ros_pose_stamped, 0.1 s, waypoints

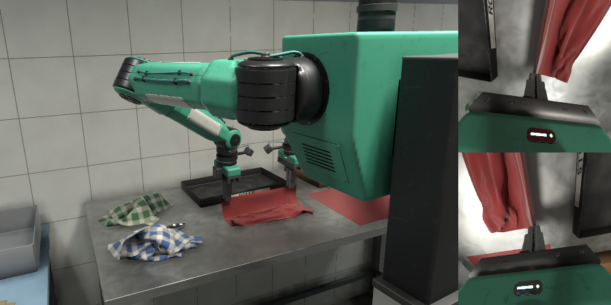R 542 -179 74, 6 -1 -100, 100 -7 6, 2. L 560 72 74, 6 -1 -100, -100 6 -6, 2. Base. Camera -508 642 567, 85 -46 -27, -48 -87 -3
right_pose: {position: {x: 0.5425, y: -0.1792, z: 0.0735}, orientation: {x: 0.730, y: 0.683, z: 0.017, w: 0.022}}
right_gripper: {position: 0.0019}
left_pose: {position: {x: 0.5603, y: 0.0721, z: 0.0735}, orientation: {x: -0.684, y: 0.729, z: -0.025, w: 0.020}}
left_gripper: {position: 0.0018}
base: {forward: 0.0000, left: 0.0000, turn_left: 0.000}

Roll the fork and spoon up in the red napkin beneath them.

right_pose: {position: {x: 0.5289, y: -0.1831, z: 0.0935}, orientation: {x: 0.728, y: 0.685, z: -0.007, w: -0.001}}
right_gripper: {position: 0.0037}
left_pose: {position: {x: 0.5467, y: 0.0682, z: 0.0935}, orientation: {x: -0.683, y: 0.730, z: 0.001, w: -0.004}}
left_gripper: {position: 0.0033}
